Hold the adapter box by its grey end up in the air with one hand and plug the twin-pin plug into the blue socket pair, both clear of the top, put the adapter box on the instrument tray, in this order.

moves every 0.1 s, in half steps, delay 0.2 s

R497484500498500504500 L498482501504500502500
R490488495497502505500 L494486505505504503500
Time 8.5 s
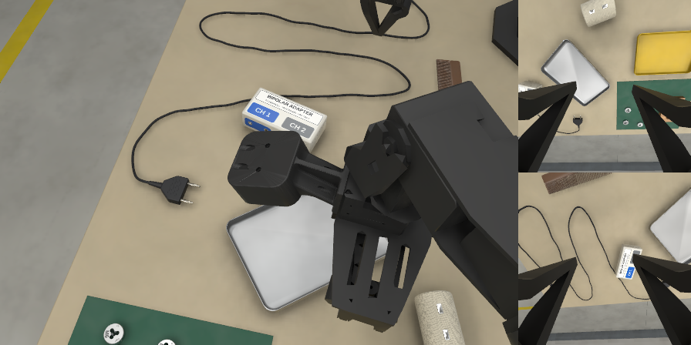C559 R536606371502600501470501405066 L519606287501600498469498405066

R478496490497504505500 L486490512505510506500
R462508483495508507500 L474496519507524508500
R446520478495512507500 L465500527506538510490
R437536473494514505500 L453502535507554515500
R430550471494516505500 L445504540507566518500
R423566469494518502500 L436510545504580520500
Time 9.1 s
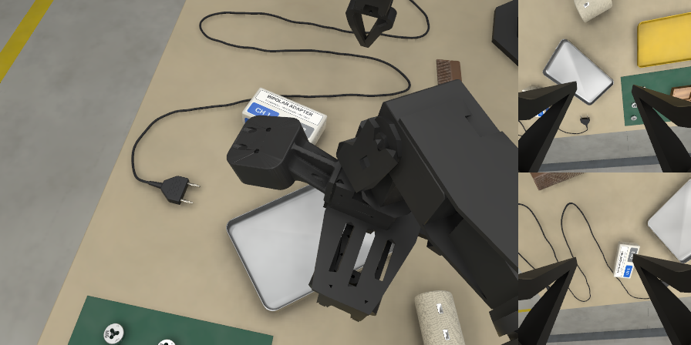C559 R531610369501600500467500406066 L516608290498600499455498410061

R419578470494520502500 L428518548500592524500
R421584470494520502500 L421524552497602527500
R426586472495518504500 L412530557491610529500
R437576475495516504500 L407534561486616530500
R448564479 L406540562481622533500
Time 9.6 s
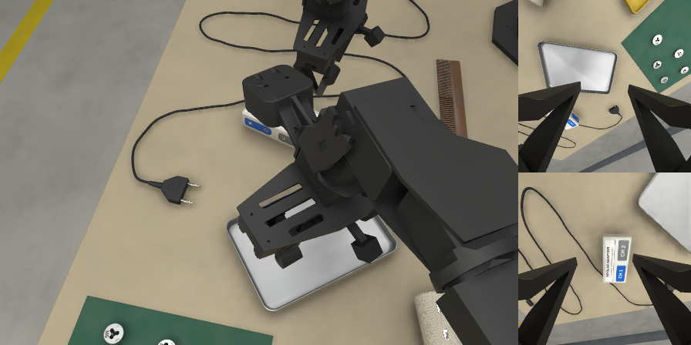C559 R518627363503600497456499410066 L505614298485599502412488454056

R463546487497508505500 L404542564476624534500
R479530494498506504500 L406542565473626536500
R489514499 L407542567469622537500
L408542568467620539500
L410538570466614540500
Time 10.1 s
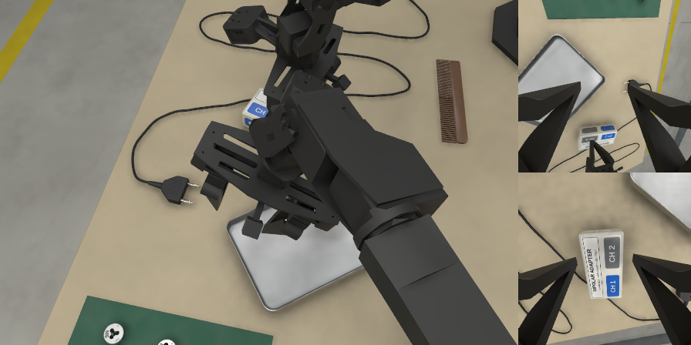C559 R512641360503600497451499413066 L488626310469595505415470543056

R497494503 L411532568466610540500
L414522566469600540500
L420514563471590540500
L426510561476576539500
L435506559482564537500
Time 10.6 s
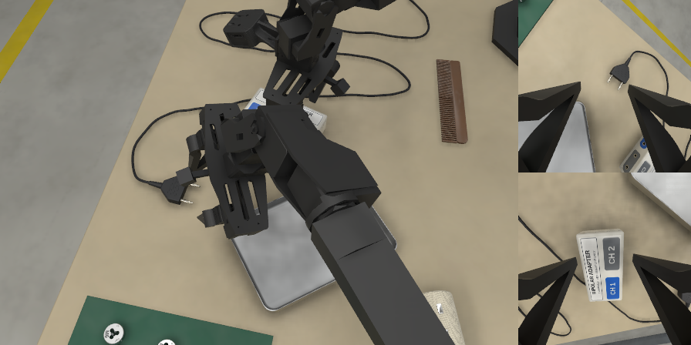C559 R512642360503600497451499413066 L472639324452587513488479597056

L444506551488550532500
L454502542494536526500
L464500528499522520500
L473494521
L479488513
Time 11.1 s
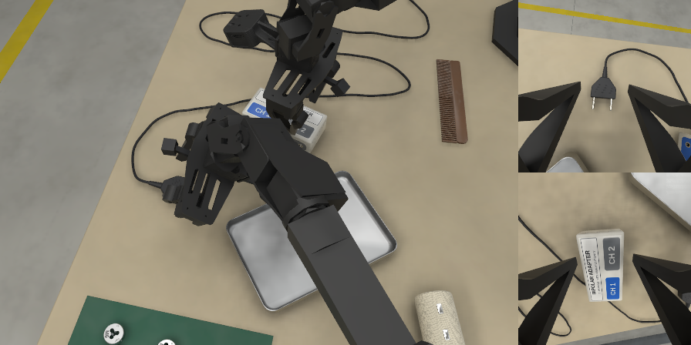C559 R512642360503600497451499413066 L464646333443579521525492597056

hold
hold
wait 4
R494492505498500501500 L487476503506500500500
R492494507 L489482502
R492500509497498500500 L489488502504500499500
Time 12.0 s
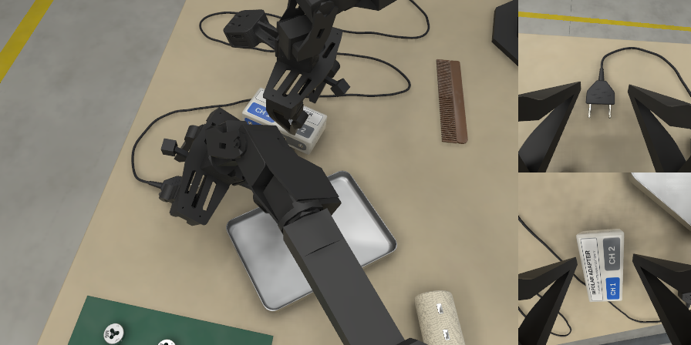C559 R512642360503600497451499413066 L463648334442578522527493596056

R491504511 L489492499504500499500
R491512511 L490496501504498499500
R492522507 L490496503
R495530504498502501500 L490500503504496499500
R496534501 L488496505
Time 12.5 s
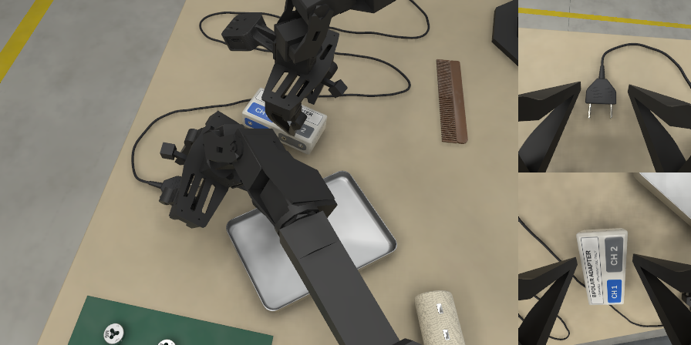C559 R511645361504600496452499413066 L463650334444580522527493596056

R496528501 L489488502
R494518502 L489482502
R494506502
hold
hold
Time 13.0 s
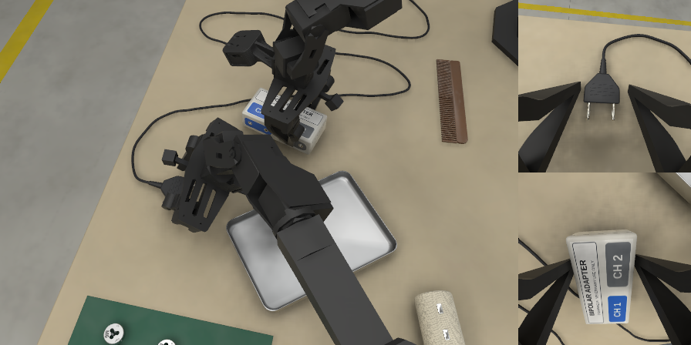C559 R511652361505600496451499413066 L463655334445581521526493596056

hold
R495492504 L489480499
R495494504 L489482499504498502483
R497496505 L489484499
R497496505500500503460
R495494507500500503460
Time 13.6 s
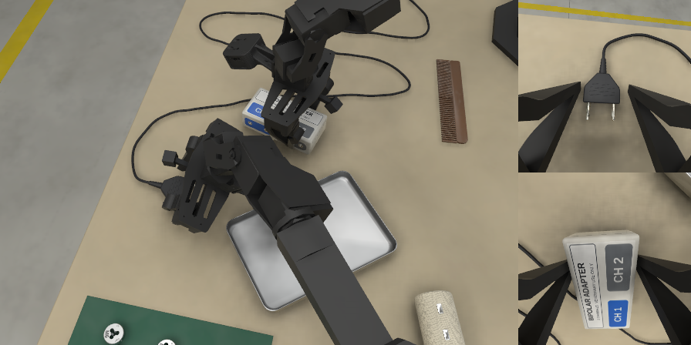C559 R511653361505600496451499413066 L463655334445581521526493596050

R494492505500500503460 L489480499503498503496
R494490505498500504490
R494490505498500504490 L490478498
R494490505500500503490 L498468489504492502500
L509460474503482497500
L518460445501466489500
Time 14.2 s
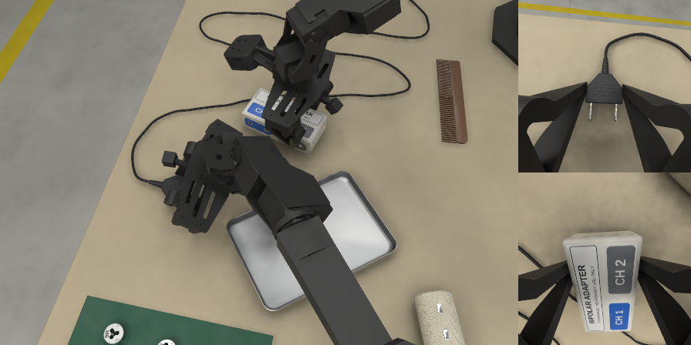C559 R511654361504600496451499413060 L463655334445581521526493596041

L526466420499452477500
L534468405500444463500
L537468399502440451500
L532466402506442434500
L525464410513446423500
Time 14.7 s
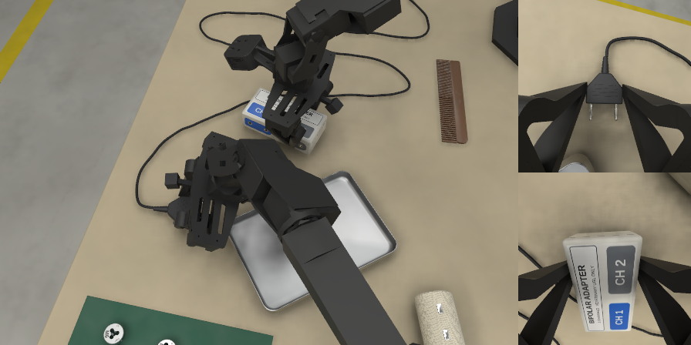C559 R511654361504600496451499413060 L467654323450586507503494600041

L520472425518456411500
L514480440524464408500
L509478458528476413500
L505482472529484423500
L503482485522490446500
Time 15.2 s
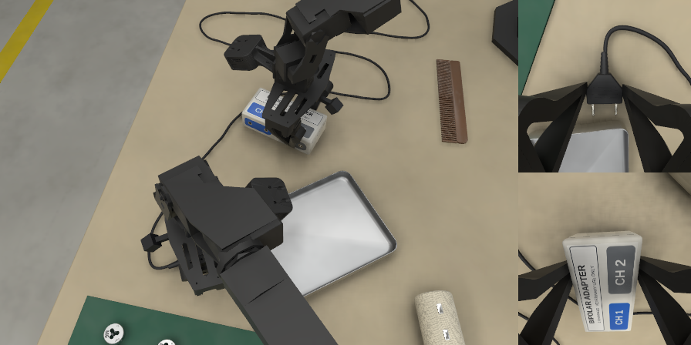C559 R511654361504600496451499413060 L474654307500600501468499595041

L501484492515496466490
hold
hold
hold
hold
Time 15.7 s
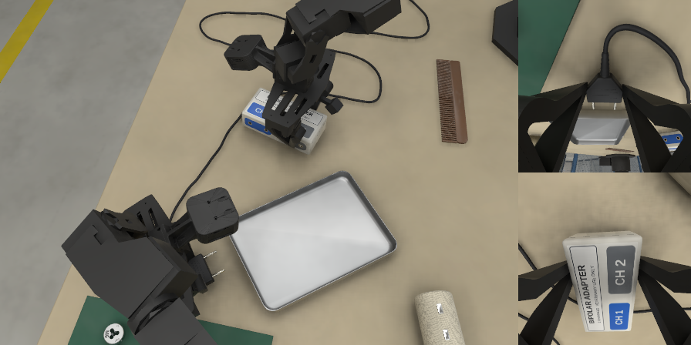C559 R511654361504600496451499413060 L475654302536592514460502592040

hold
R490460501497500505500 L495460504505498503500
R486430499495502510500 L497434505507498505500
R486402496494504508500 L498408501508498503500
R484380493488508508500 L501386502510498502500
R483380486482514500500 L506380500514498498500
R486398483472522489500 L510390499518498493500
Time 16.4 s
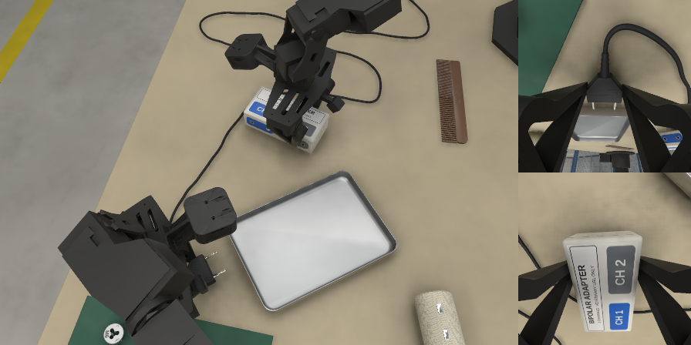C559 R512652361506600497451500413060 L476653302538592513460503592040

R486408478463530479500 L513404500522496486500
R487416472454538471500 L518420500526496481500
R492422470446546459500 L523426502529494475500
R497418466440554452500 L528426505531492471500
R498410464435560443500 L531424508534488468500
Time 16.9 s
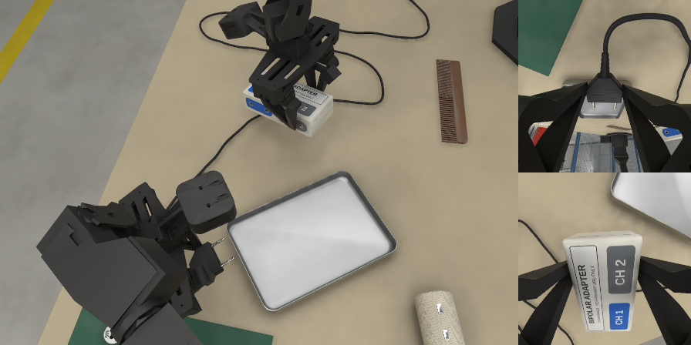C559 R512637357516596479438493422060 L480641301546587520459501591040

R493402464431564435500 L533422511537484466500
R481398463429568427500 L529420515535480464500
R467398462428568419500 L523420520536476462500
R447402463427570412500 L520422523534472463500
R436406465425570406500 L517424523535470464500
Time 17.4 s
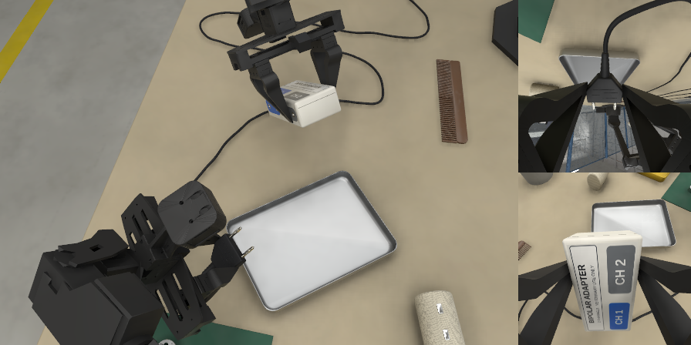C559 R512625350533567433410502457060 L487635303563568537451498587040

R437402470423568405500 L518426518532468467500
R445396473422564406500 L523426514529468470500
R456400477422560406500 L525430510526470472500
R466404479423556411500 L525432510523472475500
R477404480424552418500 L526438515520474480500
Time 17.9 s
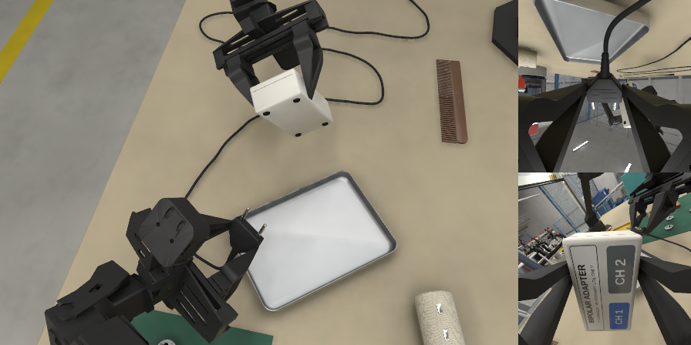C559 R502611343517508402415551489060 L492629306569541559435500576040

R486412478425548425500 L527440519515478484500
R492422481429544432500 L532440531512484490500
R495428485435540440500 L539440543510490494500
R498432491443534452500 L544440554
R499436496450528461500 L544442560510498502500
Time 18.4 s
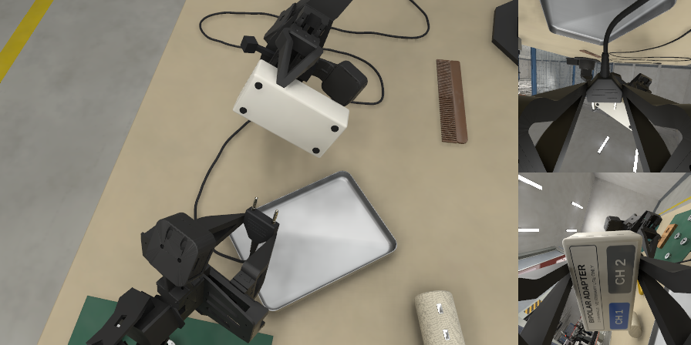C559 R496604340471464411454586480060 L497625308563525573423507564040

R502442499462522474500 L540452558508500503500
R503446500471516485500 L533458554508500503500
R505448503480510496500 L522464541507500502500
R505450503 L513470528
R507450502491502505500
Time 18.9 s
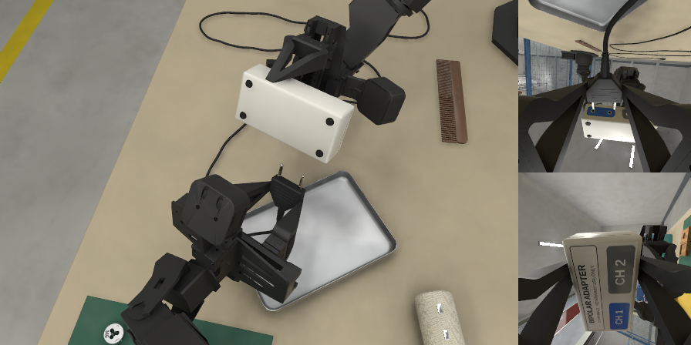C559 R495601338442455432476589461060 L505621318562523575422507563040

hold
hold
R510450499
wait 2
L502474509506500500500
R507450499 L505470509506502498500
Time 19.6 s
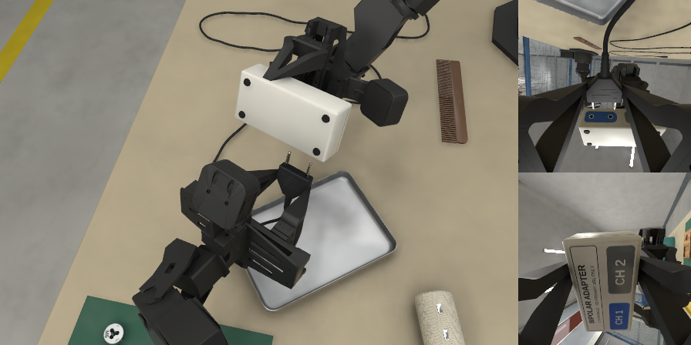C559 R494601338440454435477589460060 L506621320562523575422507563040

R507452499495500507500 L509466511
R504452499 L512462511509502498500
R504452499 L510464512509502498500
R506452498495500507500 L510464512
hold
R507450499
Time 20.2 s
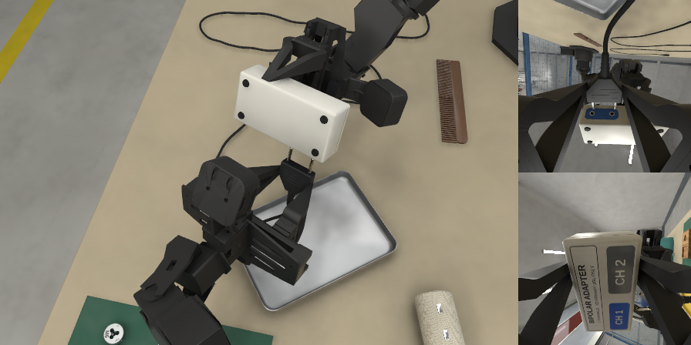C559 R494602338439455435478589460060 L507619321563520575423509563040

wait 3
L504470507508502501500
R509450498 L504468507510502502500
R506452498495500507500 L504468507
L504470507510502502500
R506454498497500505500 L505468509
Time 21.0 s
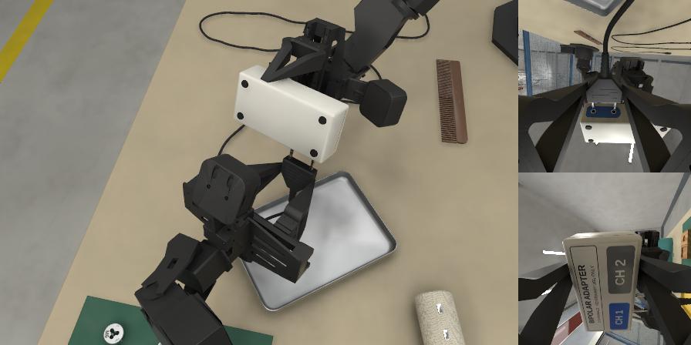C559 R494602338438456435478589460060 L508618321564519575423509563040

R507454496 L505468509511502501500
R508460493498500507500 L508464512511504501500
R511466491500498506500 L512460514513504500500
R511474488502498506500 L514454517514504501500
R512480487504498505500 L517452517513504502500
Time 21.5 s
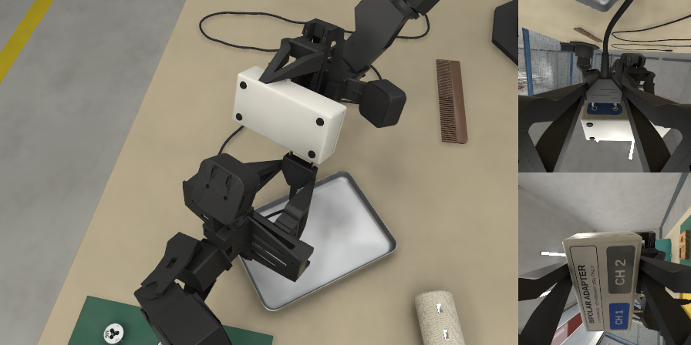C559 R493602338437457435479590461060 L508617321564517575423508564040

R514480485 L519450516
R515482484 L520448517513504502500
hold
hold
R518498474505496503500 L527420519517504504500
R521512466508494501500 L532394522521504506500
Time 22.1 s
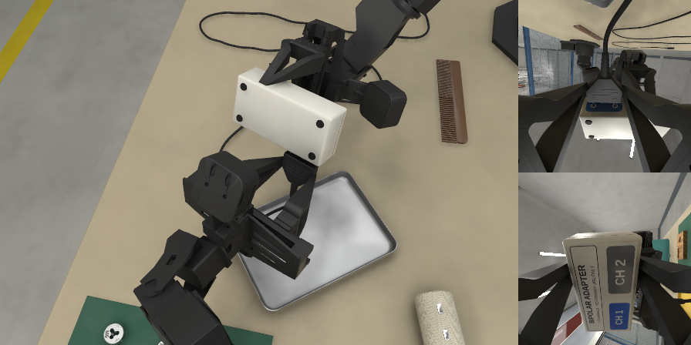C559 R493603338437458435479590462060 L508617322564516575424507564040

R526526457511492498500 L538372526524506506500
R531534447513490497500 L542356527526506506500
R539546435519488497500 L549344529531506508500
R547558426523486496500 L554332530533508508500
R550564423526486496500 L556330528
R553566420527486498500 L556330528
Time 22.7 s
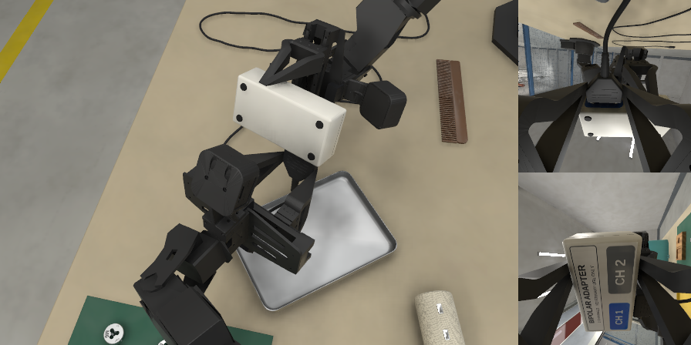C559 R493603338437459435479591463060 L508615323564516575424508564040

R554562419526486499500 L553332525536506508500
R555564416526484499500 L553330525
R556564415524484498500 L551328525
R555562416524484498500 L551330525
R542544429516484497500 L542350522533506508500
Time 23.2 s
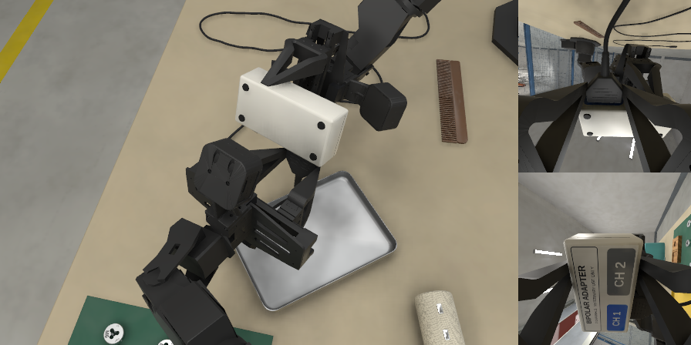C559 R494603338436460435476591467060 L509615323565516574424508565040

R530522446505486496500 L531374518526504509500
R518500463496486495500 L520398511521502509500
R510476478487488498500 L510422505515500508500
R506448492483490502500 L496446498509498508500
R501430504481494508500 L486468493504498507500
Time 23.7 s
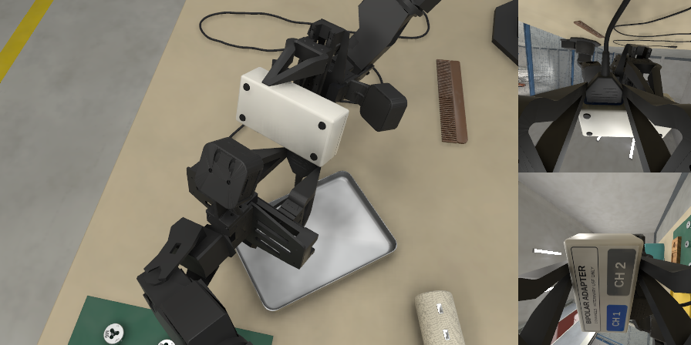C559 R494603338436460435477591467060 L509614323565516574424509565040

R501426507 L484476490
L484478490504498507500
hold
hold
R503440503488498510500 L490468495507498508516
R503452497492498509500 L496458498508498506500
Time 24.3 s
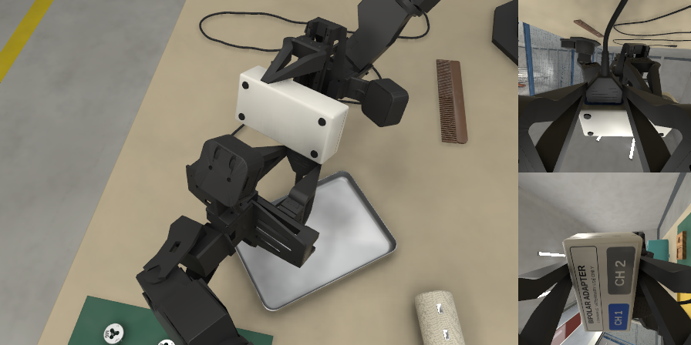C559 R494602338437459435479590463060 L509613323565517574424508564040

R505454496 L496456498
L497452497
L487454485
R503460495 L474456467
R499468496499496514500 L454452428
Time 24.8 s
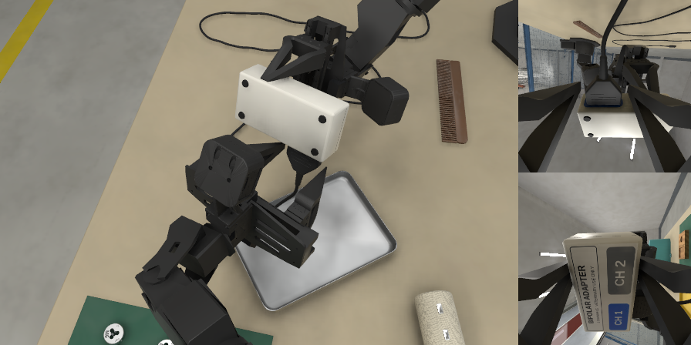C559 R494602338437458435479590461060 L509613323565517574424508564056

R493474495506494519500 L436444392508498506500
R495478494515490529500 L430436360
R496478498521488540500 L433434349
R502474499527482550500 L453440377507500508500
R510474494534476561500 L475450419
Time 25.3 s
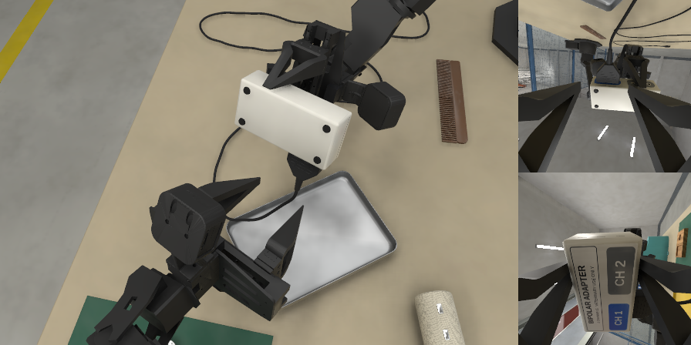C559 R494602336443457430475590466060 L500610307564516575424507564056

R518476487541468573500 L493460458
R524480485543464584500
R528484481545460593500
R536490477546456603500
R552496471546450611500
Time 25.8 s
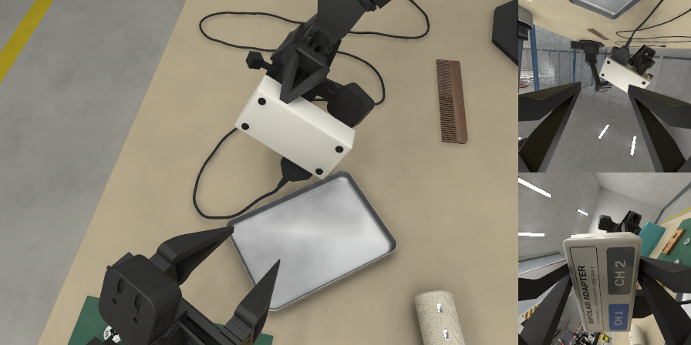C559 R498603333481464409439577482060 L495607294565517574424507565056

R568500468544444618500
R587496473542440625500
R604492479538438631500
R613498484536432630500
R614504489534428629500
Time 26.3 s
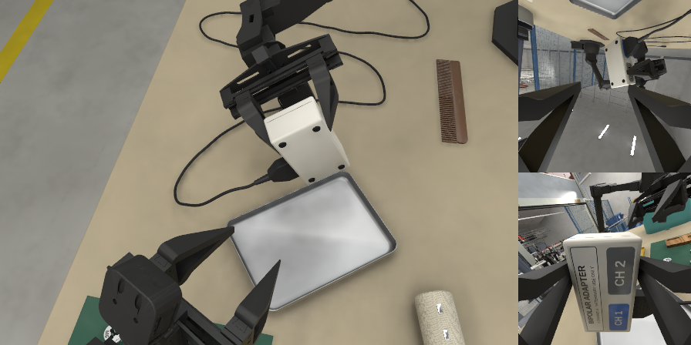C559 R508607328527495404408528473060 L495607294565517574424507565056

R598500497533424627500
R579504503530424624500
R554510504531424616500
R532510504531426610500
R511510498532430602500
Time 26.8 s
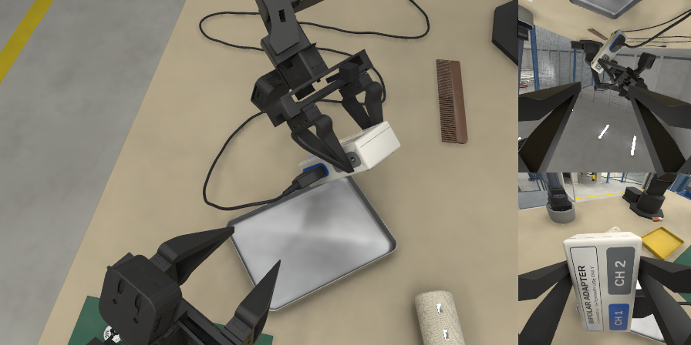C559 R527619327551551431435472430060 L495607294565517574424507565056

R493506492531432595500
R477512486531436585500
R465520480531440576500
R461524476529448565500
R462534474529456555500
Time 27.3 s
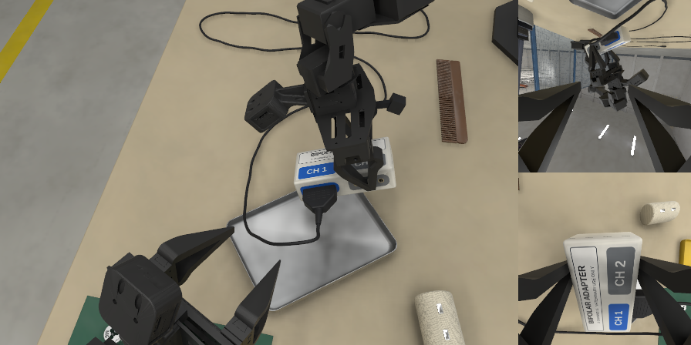C559 R529629328533590471495470405060 L495607294565517574424507565056

R468538478525466544500
R473538481520472536500
R478532484512480526500
R485526489
R491518492
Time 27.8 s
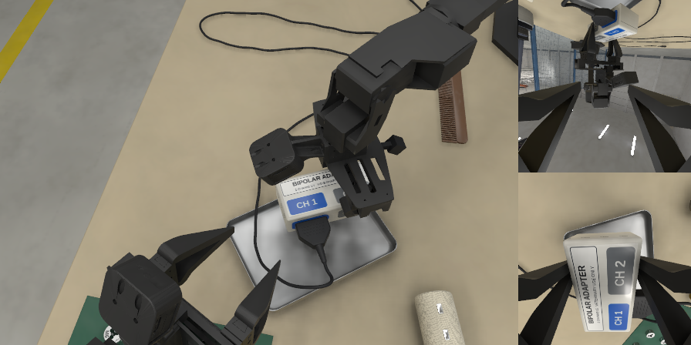C559 R524640325509599495527493404060 L495607294565517574424507565056

R495510494500496506500
R496500493
hold
R499486493498498504500
R499484493
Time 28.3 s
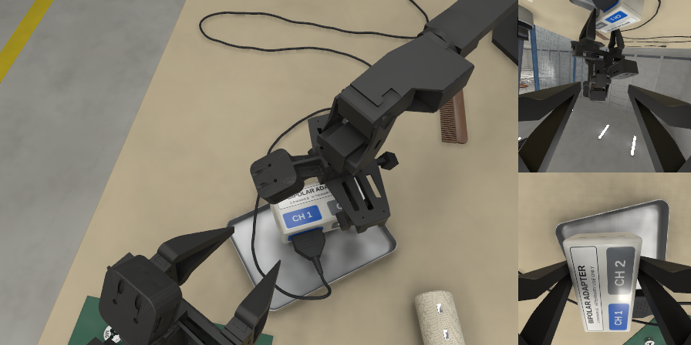C559 R522646324505600498531496405060 L495607294565517574424507565056

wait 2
R501484492
R499488490498500504500
R499496490500500506500
R499506490501500504500
R501512492
R499516493
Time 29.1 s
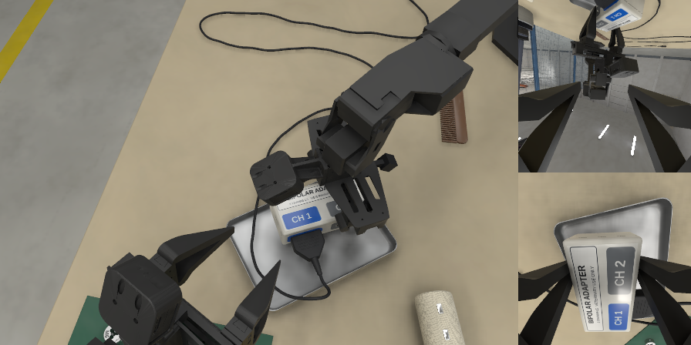C559 R522647324504600498531497405060 L495607294565517574424507565056

R499512493498500504500
R499506493
R499498493
hold
hold
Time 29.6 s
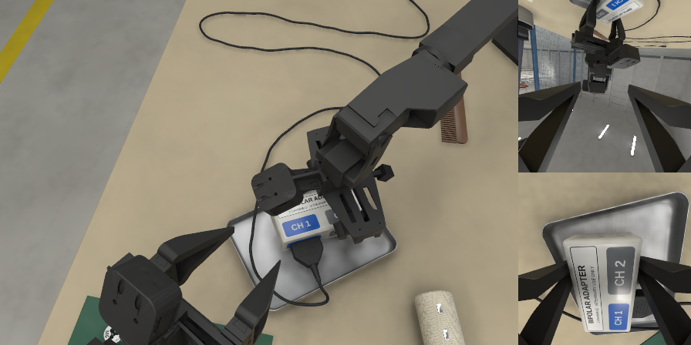C559 R522652324504600499531498405060 L495607294565517574424507565056

R499488493498500504510
hold
hold
hold
R501480492
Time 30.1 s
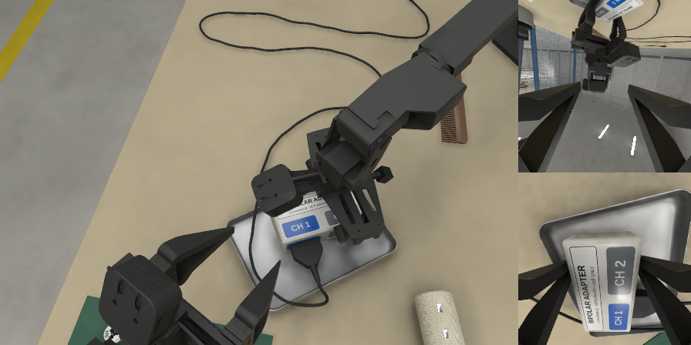C559 R522653324504600499530498405066 L495607294565517574424507565056

R498454489495498507500
R494422487494498508500
R494396487492498509500
R491370489
R490354498
R492346509491498511500
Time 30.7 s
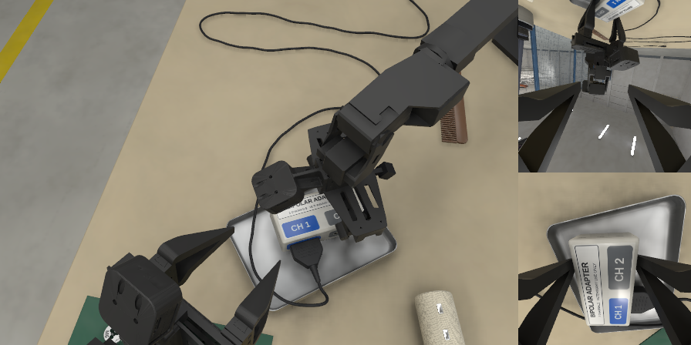C559 R522649324505600500530499405066 L495607294565517574424507565056

R496348520
R498356525491498511500
R498378525
R496400520492500509500
R496422511
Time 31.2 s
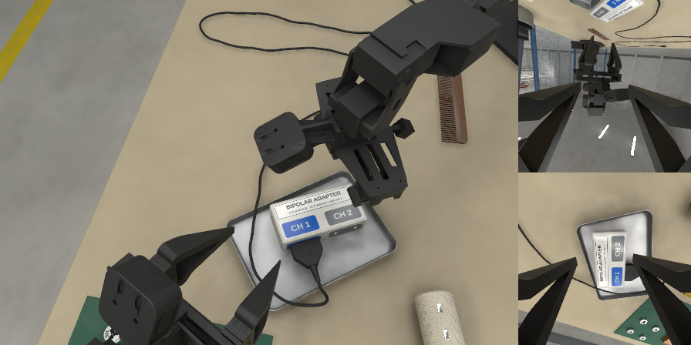C559 R523630327504600499532498405066 L495607294565517574424507565056

hold
hold
hold
hold
hold
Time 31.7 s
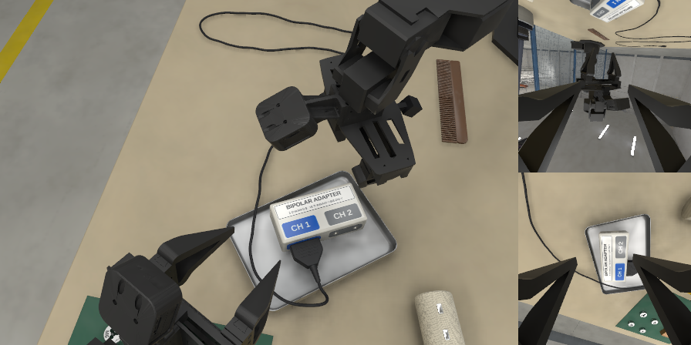C559 R524625329504600500532498405066 L495607294565517574424507565056

hold
hold
hold
hold
hold
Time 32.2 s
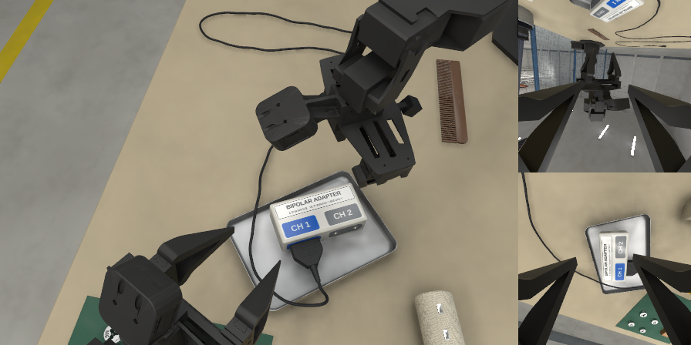C559 R524625329504600500532498405066 L495607294565517574424507565056

hold
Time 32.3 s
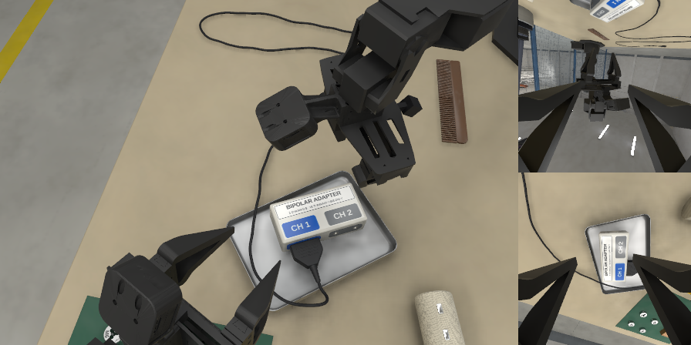C559 R524625329504600500532498405066 L495607294565517574424507565056

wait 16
R493452501
done
